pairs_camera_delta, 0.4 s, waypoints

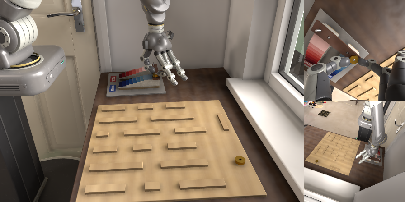R 18 -112 1147, 1 87 49, 71 34 -62, 19, tips 0 -23 158, 30 123 159, 0 19 161, -30 124 157. Camera 548, -2 -87 -50

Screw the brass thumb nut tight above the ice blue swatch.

position x=-1 y=+0 z=+0 rotation rx=+0.8 ry=+29.7 rz=+17.2 grip=-15 thumb thumb_x=+0 thumb_y=+16 thumb_z=-9 index index_x=+0 index_y=-12 index_z=+10 middle middle_x=+0 middle_y=-25 middle_z=-15 ring ring_x=+0 ring_y=-13 ring_z=+10
